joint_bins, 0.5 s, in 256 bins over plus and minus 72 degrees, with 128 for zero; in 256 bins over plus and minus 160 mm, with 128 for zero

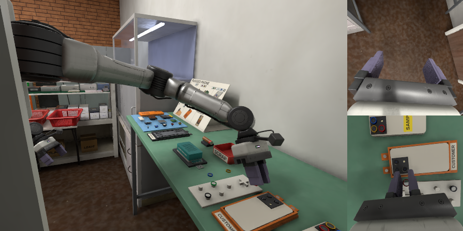R joints 80 21 109 92 78 48 36, 185 -740 912, -46 -30 -84, -62 78 6, 17. L joints 6 16 -13 94 54 -83 112, 435 157 728, 5 -62 -78, -99 -14 4, 94. Torso joints 361. Base. Camera -291 -581 1208, 95 17 -27, 19 -98 3

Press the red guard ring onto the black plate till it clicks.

132 126 136 142 174 100 57 35 128 128 128 128 128 128 128 255 128 128 128 128
